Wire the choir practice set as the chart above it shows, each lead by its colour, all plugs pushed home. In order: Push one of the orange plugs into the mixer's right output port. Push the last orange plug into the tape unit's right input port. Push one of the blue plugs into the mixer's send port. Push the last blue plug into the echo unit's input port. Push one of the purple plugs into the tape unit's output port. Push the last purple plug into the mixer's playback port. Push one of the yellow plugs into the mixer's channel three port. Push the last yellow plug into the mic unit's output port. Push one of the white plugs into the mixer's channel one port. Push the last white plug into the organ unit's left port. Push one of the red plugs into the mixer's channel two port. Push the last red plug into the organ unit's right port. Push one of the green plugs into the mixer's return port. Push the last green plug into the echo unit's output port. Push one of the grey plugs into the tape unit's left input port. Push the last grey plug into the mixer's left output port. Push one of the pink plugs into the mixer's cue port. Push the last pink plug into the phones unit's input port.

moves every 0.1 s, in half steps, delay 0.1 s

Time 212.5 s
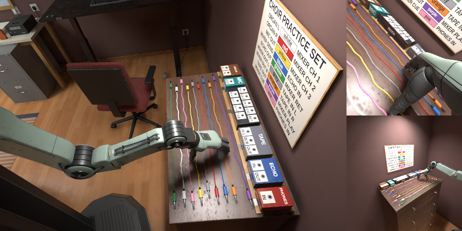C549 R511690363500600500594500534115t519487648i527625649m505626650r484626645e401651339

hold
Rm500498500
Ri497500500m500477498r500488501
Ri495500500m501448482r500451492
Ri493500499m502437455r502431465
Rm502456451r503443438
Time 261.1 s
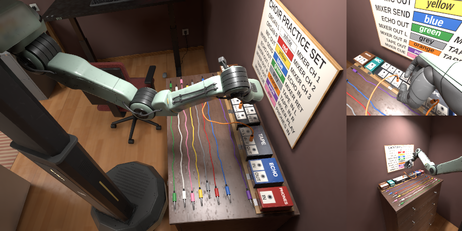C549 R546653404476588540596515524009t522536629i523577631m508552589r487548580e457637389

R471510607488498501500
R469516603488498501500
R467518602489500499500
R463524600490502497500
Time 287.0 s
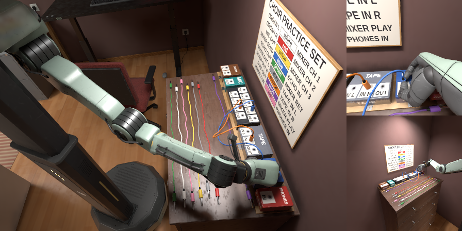C549 R558681341519582554595500468000t522542628i524569631m508554576r487551567e446636363

R501504507t500499500i500501500
R501500507t500499500
R502498505t500499500i500501500
R501496503t501499500i500501500
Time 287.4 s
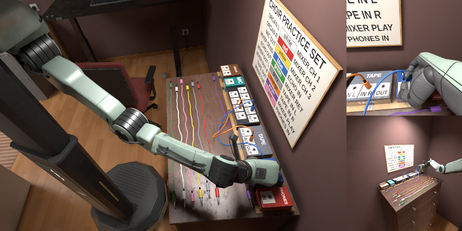C549 R558681342517582555595501468002t522541629i524570631m508554576r487551567e446637363

R498494499t501496500i500504500
R497492494
R496486487i499503500m500500501r500499501
R493478478t500501500m500499506r500498506
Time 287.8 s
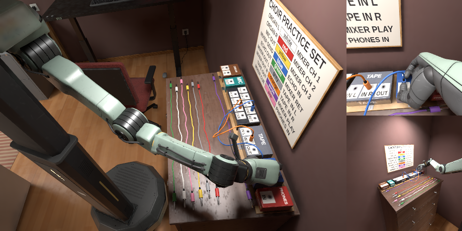C549 R558680341517582555595501469008t522537628i524574631m508554576r487551567e446636363

R489466469m500500507r500499507
R488460467t500501500m500500507r500499507
R491470477m500500506r500499506
Rm500500503r500499505
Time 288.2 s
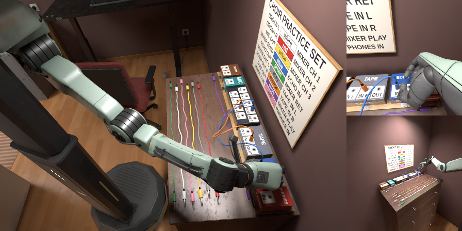C549 R556672335518582555595501468007t522538629i524575631m508554584r487549575e445633359

Rm500500503
hold
R500496500t500498500i500502499m500500502r500500501
R498472499496498498500t500494500i500505499m500499502
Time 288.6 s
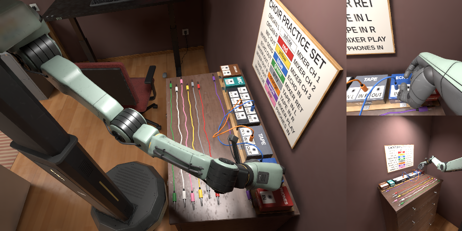C549 R556672335517582555595501469007t522538629i524575631m508553588r487549579e445632359

R497444496492496498500t500491501i499508500
R495430493483490498500t500490501i499510500
R491430491472484497500t499489502i498510501
R489444490468482497500t498490506i498510506
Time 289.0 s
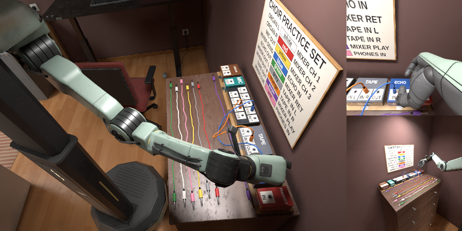C549 R555660333516587547596496474022t522527629i523585630m508552590r487549580e446631358

R489460487468482497500t497489512i497510512
R487470486468482497500t498490515i499507514
R484478487468482497500t499493511i500502509
R481488488468482497500i500503505
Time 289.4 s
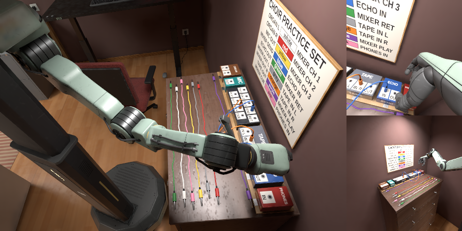C549 R552652329514596525599488489043t519513644i520598645m508552590r487549580e447630359

R480494487468484497500t500498502
R478500486468484497500t500500501
R476508485466484496500
R476516485465486498500
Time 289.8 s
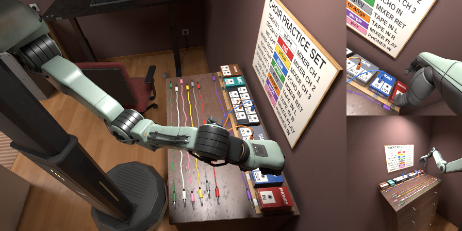C549 R547651325516599502599484506046t519511648i520600648m508552590r487549580e445635361

R475522487465488498500t500500499
R476528490466488496500
R476532490466486496500
R478534491465486498500
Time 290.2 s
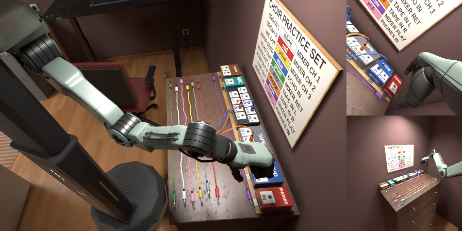C549 R542656321520595478597484520045t519512647i520600648m508552590r487549580e440645364

R478536491465488498500
R479538493467488499500
R479538496466488500500
R479538496464488499500
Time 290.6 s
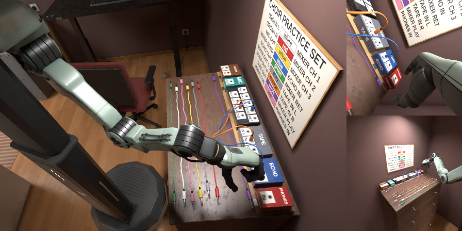C549 R537664318525586456594489533046t519512647i520600648m508552590r487549580e433655370

R479542498464486499500
R479550501464486499500
R480560499467488499500
R487564500476492499500
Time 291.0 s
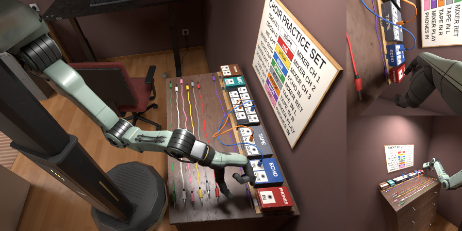C549 R533674317532571437590499544046t519512647i520600648m508552590r487549580e425666377

R491560500487496500500
R495538502493498501500
hold
R500500500
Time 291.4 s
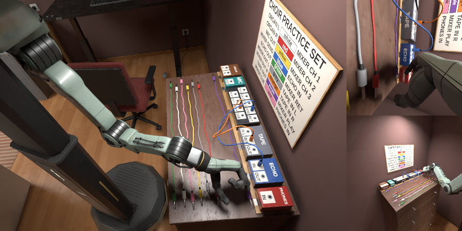C549 R532684316534564431588504547046t519512647i520600648m508552590r487549580e419671381

hold
R500500500
R509508500500496500500
R519516499500494500500
R524522497500494500500
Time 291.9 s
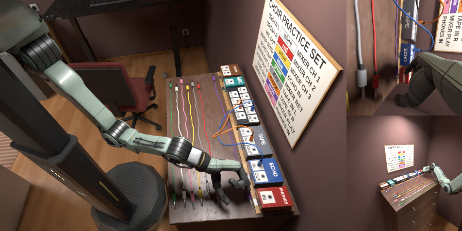C549 R532684316535564432588504548046t519512647i520600648m508552590r487549580e419671381

R525528500500492500500
R515526501
R504520500
R497518501
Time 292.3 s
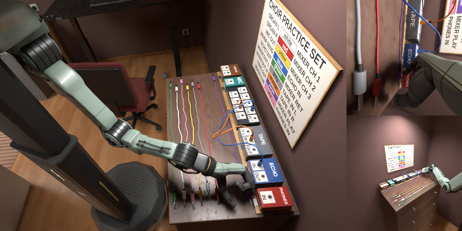C549 R537690316537564433586504552045t519512647i520599648m508552590r487549580e421670380

R491518500
R483512498i500501500
R472508497
R465506498
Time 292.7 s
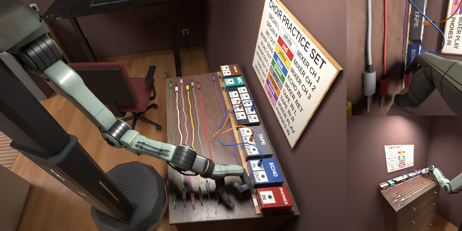C549 R536692316538564433585503552047t519512647i518603648m508552590r487549580e419671381

R462506496i502497501
R464500495
R466498496i500499500
R474494498
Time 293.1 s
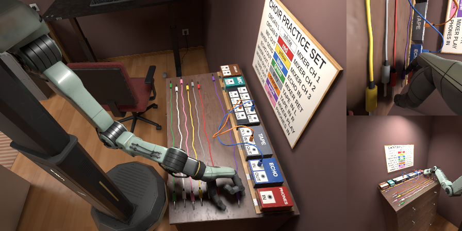C549 R528693315538564433585503552046t519512647i520600649m508552590r487549580e414674382

R483490498
R494484499
R500482500
R503486499
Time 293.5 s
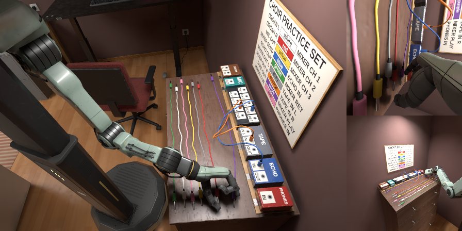C549 R524691315538564433585504552045t519512647i520600648m508552590r487549580e411675382

R503494499
hold
hold
R499472502500502500500t500500499i500499497
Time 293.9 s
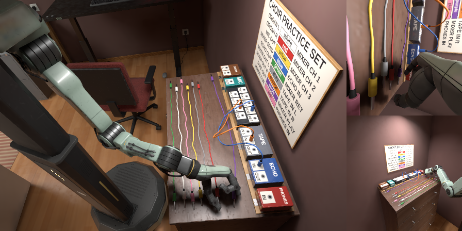C549 R524689315538564433585504552045t519512647i520600648m508552590r487549580e412675382

R502444501500506500500t500504494i500495491
R504430502497516501500t501508486i501493486
R505430503497526501500t502510483i502492486
R507438504498532499500t502510488i502492491
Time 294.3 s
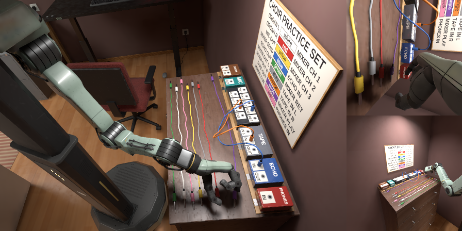C549 R524679315533564431588504546037t520517640i520594639m508552590r487549580e415673381

R509450505498534499500t502510495i502491497
R512458504499534497500t500510499i501490500
R513464505500536496500t500506500i500495500
R515478506500536496500t500503500i500495500
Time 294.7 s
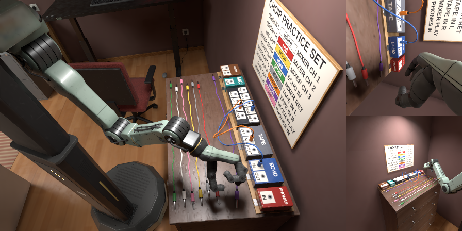C549 R526668315516563424597503523018t522530629i523582631m508552590r487549580e422670384

R519490507499534497500t500499500
R522504509498534499500t500501500i500497500
R522516509496534498500t500502500
R520528510494532499500t500501500
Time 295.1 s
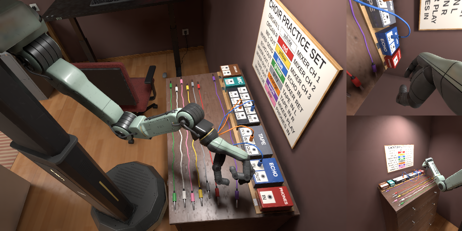C549 R529665316496563423600501496013t522532629i523578631m508552590r487549580e430666387

R515538510493528501500t501502499i501496499m500500499r500500499
R511548510490526502500t500501500i500499500m500501500r500499500
R507558508488524501500t500501499i500499499m500501500r500499500
R502562505493516501500t500501500i500502500m500500501r500500501
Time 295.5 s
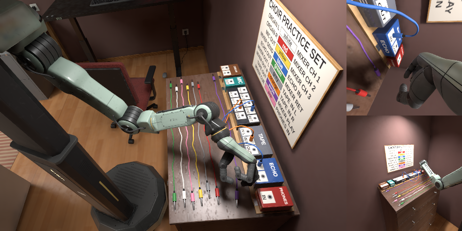C549 R531673318478559422596500473010t522535628i524575630m508552589r487548579e436663392

R500558504496508500500i500501500
R499538502
hold
hold
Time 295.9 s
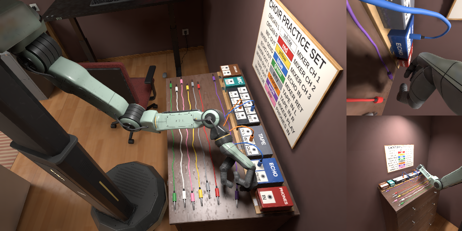C549 R531684319471556422593498464009t522536628i524576630m508553590r487548580e436663394

Rr500500499
R500502500500498500500t500501500i500499500
R501510498500492500500
R502520496500484500500t501506498i501494498m500500497r500500498
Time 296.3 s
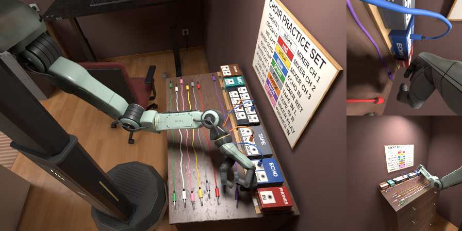C549 R532684319472556422594498465009t522536628i524576630m508552590r487548580e436663394

R505530496500476500500t500502500i500498500m500500499r500500501
R505536494500474500500t500503499i500497499r500500499
R504536497502482501500t500507497i501494497m500500497r500501497
R504540500t501510496i502492496r500500496
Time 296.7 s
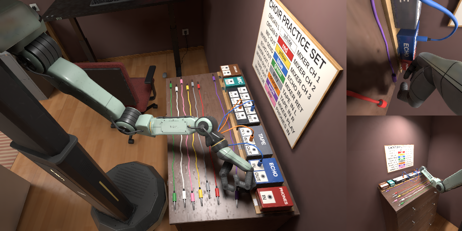C549 R533689317485556419598497480003t523540628i524571629m508552588r487548579e430667393

R507524499t499497502i499504502m500500502r500500502
R502516501i498508504m500500503
R498520504500500500500t499493503i497512506
R502524501i498511506m500500501
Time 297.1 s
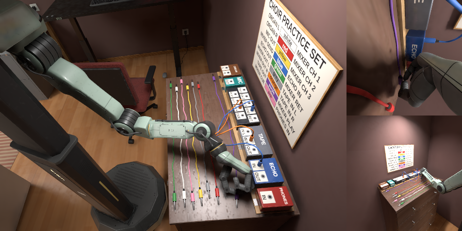C549 R533694318488556418599498483000t522541628i525567626m508552588r487548579e429668393

Ri498510505
hold
Ri499507502
hold
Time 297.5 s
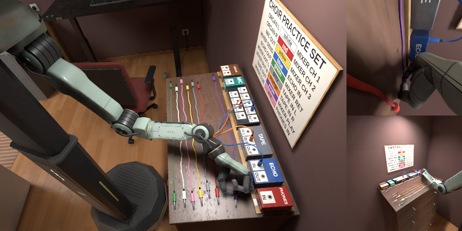C549 R532697317489556418599497484005t522539628i524574632m508552589r487549580e427669393

Ri499506501
hold
Rt500502500i500499500
Rt500505500i501494499
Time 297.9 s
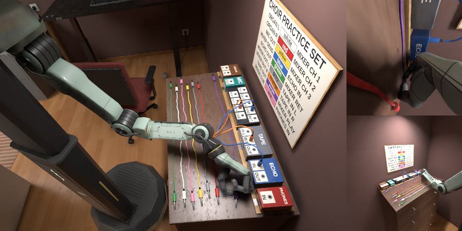C549 R532697317488556418599497484006t522539628i523575632m508552589r487549580e428669393

Rt500504500i501493499
Rt500503500i501494499
Rt501506497i501494496m500500499r500500499
Rt503514492i503487491m500500496r500500496
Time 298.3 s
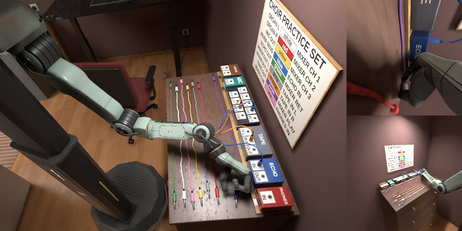C549 R533696318488556418599497484000t522541629i524569632m508552589r487549580e428669393

Rt503520488i504482487
Ri504482488m500500496r500500496
Rt503521488i504480487m500500496r500500497
Rm500500496r500500497
